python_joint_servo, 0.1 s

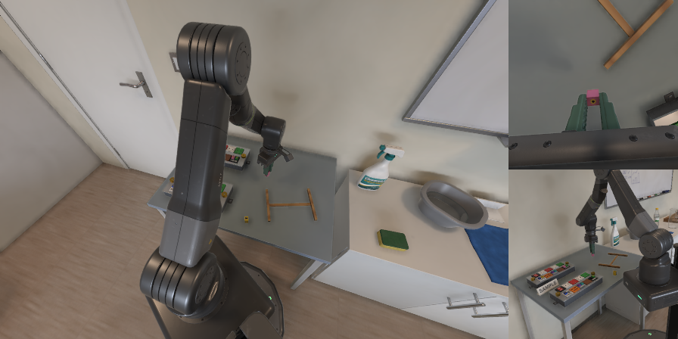R joints 63 47 88 3 48 -71, 232 -463 99, 1 6 -100, -11 99 6, 16. Torso joints 480. Base. Head -43 50. Camera -113 -56 737, 47 -44 -76, -69 -73 0
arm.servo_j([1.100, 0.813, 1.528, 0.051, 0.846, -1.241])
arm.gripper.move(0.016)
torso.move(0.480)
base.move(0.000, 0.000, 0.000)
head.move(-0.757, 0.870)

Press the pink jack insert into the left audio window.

arm.servo_j([1.031, 0.766, 1.630, 0.078, 0.799, -1.254])
arm.gripper.move(0.008)
